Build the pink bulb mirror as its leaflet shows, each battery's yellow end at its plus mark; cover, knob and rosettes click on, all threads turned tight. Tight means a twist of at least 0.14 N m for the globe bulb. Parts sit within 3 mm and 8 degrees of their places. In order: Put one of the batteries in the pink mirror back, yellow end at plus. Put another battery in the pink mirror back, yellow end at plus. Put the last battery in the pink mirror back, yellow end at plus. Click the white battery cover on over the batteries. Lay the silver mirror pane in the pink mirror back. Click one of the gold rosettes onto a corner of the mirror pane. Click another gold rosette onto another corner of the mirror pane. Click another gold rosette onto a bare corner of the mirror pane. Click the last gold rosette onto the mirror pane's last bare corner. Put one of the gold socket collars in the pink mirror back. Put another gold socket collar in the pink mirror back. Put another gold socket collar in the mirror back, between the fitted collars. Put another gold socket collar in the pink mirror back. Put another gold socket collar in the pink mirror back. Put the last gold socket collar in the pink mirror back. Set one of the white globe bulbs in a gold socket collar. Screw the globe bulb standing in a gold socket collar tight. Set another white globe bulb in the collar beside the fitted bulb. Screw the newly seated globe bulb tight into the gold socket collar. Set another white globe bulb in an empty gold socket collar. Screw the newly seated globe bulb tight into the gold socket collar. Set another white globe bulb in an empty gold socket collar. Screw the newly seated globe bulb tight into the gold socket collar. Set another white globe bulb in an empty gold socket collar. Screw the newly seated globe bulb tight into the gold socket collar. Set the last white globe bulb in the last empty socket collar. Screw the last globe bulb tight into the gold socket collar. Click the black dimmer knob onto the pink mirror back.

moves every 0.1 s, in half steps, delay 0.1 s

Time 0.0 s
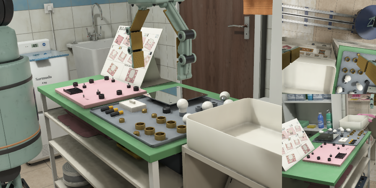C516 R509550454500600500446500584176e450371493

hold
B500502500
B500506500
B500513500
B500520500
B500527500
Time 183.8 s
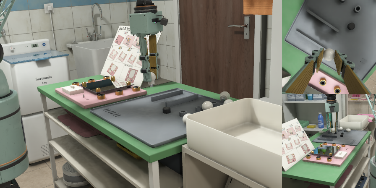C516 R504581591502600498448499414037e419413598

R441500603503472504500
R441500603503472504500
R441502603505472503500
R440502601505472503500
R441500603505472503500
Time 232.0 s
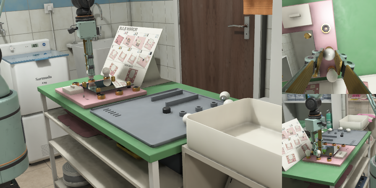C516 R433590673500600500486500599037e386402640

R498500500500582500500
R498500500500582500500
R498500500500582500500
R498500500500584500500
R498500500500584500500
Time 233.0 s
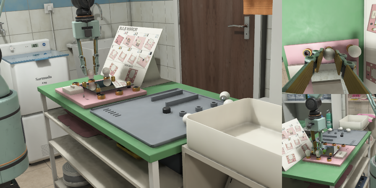C516 R433590673500600500598500518037e386402640

R498500502500584500500
R498500502500582500500
R498500502500582500500
R498500502500584500500
R500500502500568500510
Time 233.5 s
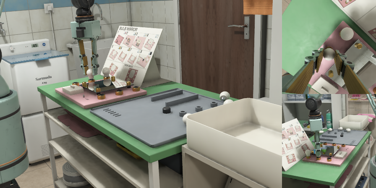C516 R433590673500600500583500444037e386402640

R500500502500536500500
hold
hold
hold
hold
R500500500500464500500
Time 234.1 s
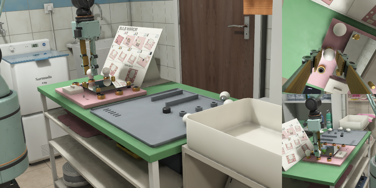C516 R433590673500600500573500432047e386402640

R500500500500430500500
R500500500500416500500
R500500500500416500500
R500500500500416500500
R500500500500416500500
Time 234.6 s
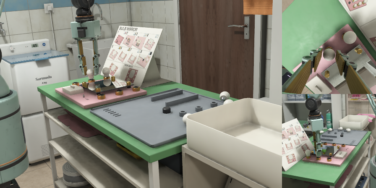C516 R433590673500600500598500480047e386402640

R500500500500416500500
R500500500500416500500
R500500500500416500500
R500500500500416500500
R500500500500416500500
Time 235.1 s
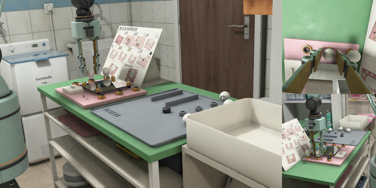C516 R433590673500600500583500555047e386402640

R500500500500416500500
R500500500500416500500
R500500500498418500500
R500500500498418500500
R500500500500416500500
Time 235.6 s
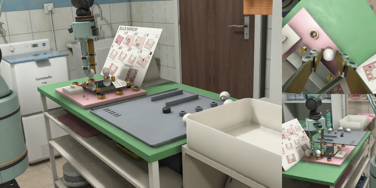C516 R433590673500600500513500599047e386402641

R500500498500416500500
R500500500500416500500
R500500500500416500500
R500500500500416500500
R500500500500416500500
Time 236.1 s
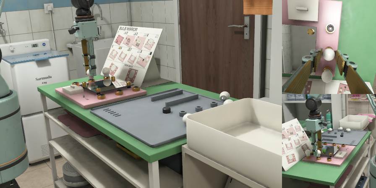C516 R433590673500600500439500580047e386402640

R500500500498416500500
R500500500498416500500
R500500500500416500500
R500500500500416500500
R500500500500416500500
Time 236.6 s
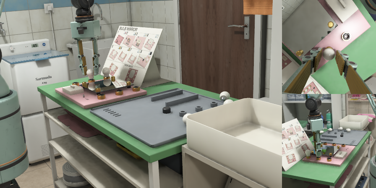C516 R433590673500600500402500521047e386402640

R500500500500418500500
R500500500500418500500
R500500500500416500500
R500500500500416500500
R500500500500416500500
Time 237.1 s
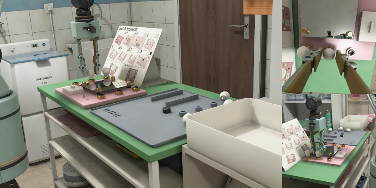C516 R433590673500600500415500447047e386402640

R500500500500416500500
R500500500498416500500
R500500500498416500500
R500500500500416500500
R500500500500418500500
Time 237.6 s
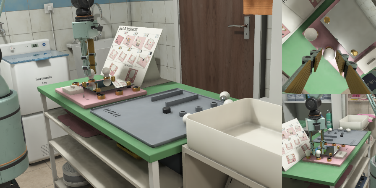C516 R432590673500600499477499403047e386402641

R500500500500416500500
R500500500500426500484
R500500498500458502500
hold
R500500500500500500500
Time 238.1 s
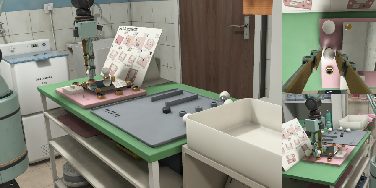C516 R432590673500600500541500409040e386402640

hold
hold
hold
R500500502500500500492
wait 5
R500500502500536500500
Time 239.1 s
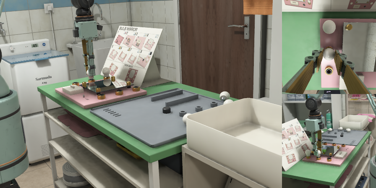C516 R432590673500600500541500409037e386402640

R500500502500570500500
R500500502500584500500
R500500502500584500500
R500500500500586500500
R500500500500586500500
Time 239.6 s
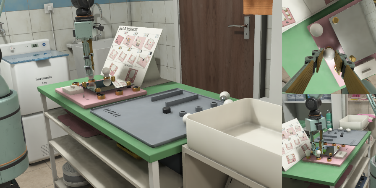C516 R432590673500600500480500402037e386402640

R500500500500586500500
R500500500500584500500
R500500500500584500500
R500500500500584500500
R500500500500584500500
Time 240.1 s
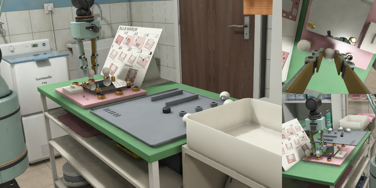C516 R433591673500600500416500445037e386402640

R500500500500584500500
R500500500500584500500
R500500500500584500500
R500500500500584500500
R498500498500584500500
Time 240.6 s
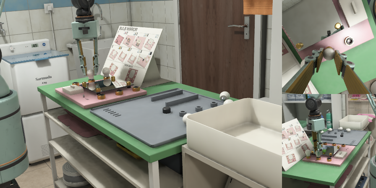C516 R433591673500600500401500512037e387402640

R498502498500584500500
R498502498500584500500
R498502500498584500500
R498502500498584500500
R498502500500582500500
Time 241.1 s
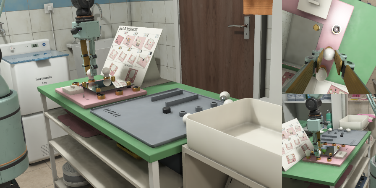C516 R433591673500600500438500578037e387402641

R498502500500584498500
R498502500500584500500
R498502500500584500500
R498502500500584500500
R498502500500584500500
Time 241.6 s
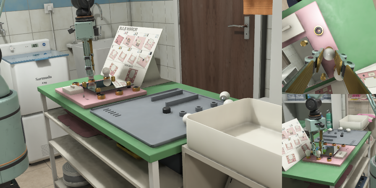C516 R433591673501600500518500598037e386402641

R498502500500584502500
R498502500500584500500
R498502502500584500500
R498502502500584500500
R498502502502582502500
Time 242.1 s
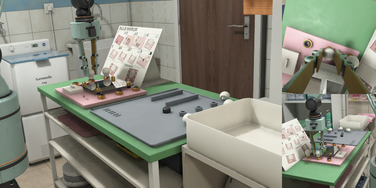C516 R433591673500600499582500557037e387403641

R498502502502582500500
R498502502502584500500
R498502502502584500500
R498502502502584500500
R498502502500584500500
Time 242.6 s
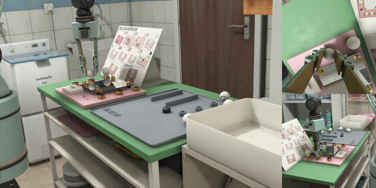C516 R433591673500600499599500484037e387403641

R498502502500584500500
R500502502502574498510
R500500502500544498500
R500500502500514500500
hold
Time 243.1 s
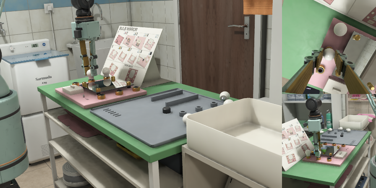C516 R433591673500600499573500431047e387403641

hold
hold
R500500500500464500500
R500500500500430500500
R500500500500416500500
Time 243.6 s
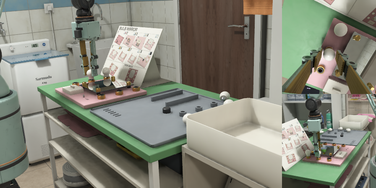C516 R433591673500600500579500439047e387403641

R500500500500416500500
R500500500500416500500
R500500500500416500500
R500500500500416500500
R500500500500416500500
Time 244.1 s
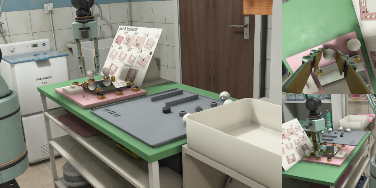C516 R433591673500600500598500520047e387403641

R500500500500416500500
R500500500500416500500
R500500500500416500500
R500500500500416500500
R500500500500416500500
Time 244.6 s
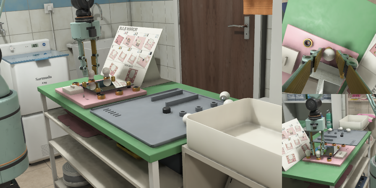C516 R432591673500600500562500578047e387403641

R500500500498416500500
R500500500498416500500
R500500500500416500500
R500500500500416500500
R500500500500418500500
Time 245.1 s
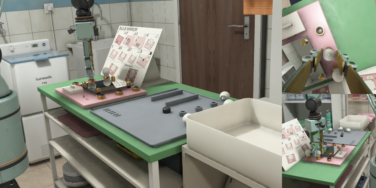C516 R432591673500600500489500599047e387403641

R500500500500416500500
R500500500500416500500
R500500500500416500500
R500500500498416500500
R500500500498416500500
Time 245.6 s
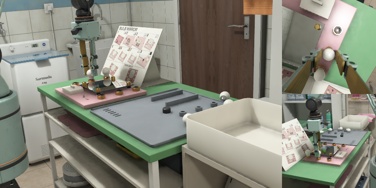C516 R432591673500600500418500557047e387403641

R500500500500418500500
R500500500500416500500
R500500500500416500500
R500500500500416500500
R500500498500416500500
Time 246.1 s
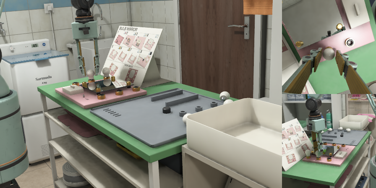C516 R432591673500600500400500490047e387403641

R500500500500416500500
R500500502500418500500
R500500500500418500500
R500500500500416500500
R500500500500416500500
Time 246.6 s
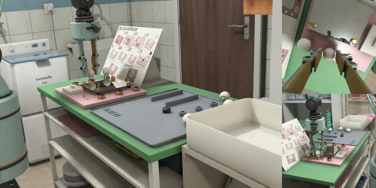C516 R432591673500600500436500423047e387403641

R500500500498416500500
R500500500498416500500
R500500500500416500500
R500500500500416500500
R500500500500426500484
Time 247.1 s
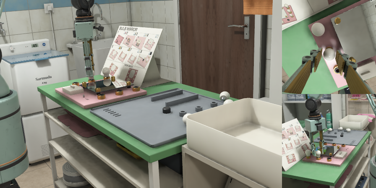C516 R432591673500600500516500401047e387403641

R500500500500458500500
hold
R500500500
hold
hold
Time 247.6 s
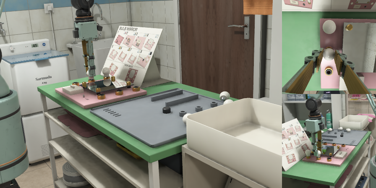C516 R433591673500600499542499409037e387403641

hold
R500500500500500500490
hold
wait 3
R500500502500534500500
R500500502500568500500
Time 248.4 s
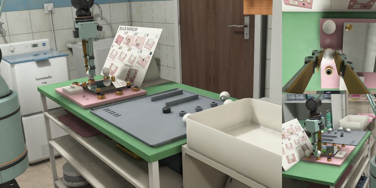C516 R433591673500600500540499408037e387403641

R500500500500584500500
R500500500500584500500
R500500500500584500500
R500500500500584500500
R500500500500584500500
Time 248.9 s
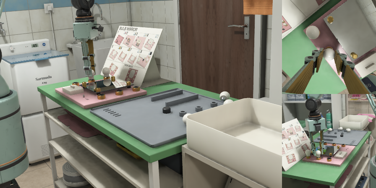C516 R433591673500600499473499404037e387403641

R500500500502584500500
R500500500500584500500
R500500500500584500500
R500500500500584498500
R500500500500584500500
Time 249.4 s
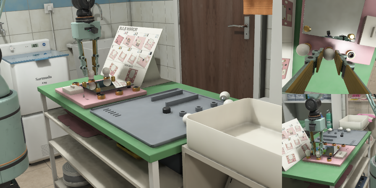C516 R433591673500600500409499458037e387403641

R500500500500584498500
R500500500500584498500
R498500500500584498500
R498500500502584498500
R498500500500584498500
